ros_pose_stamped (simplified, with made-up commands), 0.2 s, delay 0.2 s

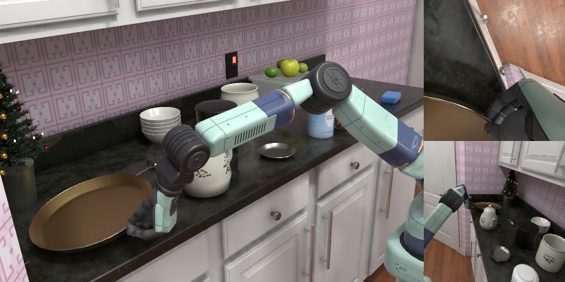R 639 -423 61, 45 -78 -43, -16 40 -90, 1, tips 15 38 125, 22 55 126, 3 53 126, -12 45 119, -28 50 110. Camera 1059 313 583, -62 -69 -38, -73 68 -5
pose: {position: {x: 0.6391, y: -0.4230, z: 0.0609}, orientation: {x: -0.192, y: 0.822, z: -0.512, w: 0.156}}
gripper: {position: 0.0012}
thumb: {thumb_x: 0.0152, thumb_y: 0.0381, thumb_z: 0.1245}
index: {index_x: 0.0219, index_y: 0.0554, index_z: 0.1257}
middle: {middle_x: 0.0034, middle_y: 0.0533, middle_z: 0.1257}
ring: {ring_x: -0.0117, ring_y: 0.0454, ring_z: 0.1193}
little: {little_x: -0.0279, little_y: 0.0496, little_z: 0.1095}

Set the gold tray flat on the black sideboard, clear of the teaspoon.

pose: {position: {x: 0.6380, y: -0.4233, z: 0.0340}, orientation: {x: -0.209, y: 0.839, z: -0.483, w: 0.138}}
gripper: {position: 0.0000}
thumb: {thumb_x: 0.0137, thumb_y: 0.0719, thumb_z: 0.1074}
index: {index_x: 0.0194, index_y: 0.0337, index_z: 0.1159}
middle: {middle_x: 0.0043, middle_y: 0.0452, middle_z: 0.1217}
ring: {ring_x: -0.0112, ring_y: 0.0451, ring_z: 0.1195}
little: {little_x: -0.0278, little_y: 0.0496, little_z: 0.1095}
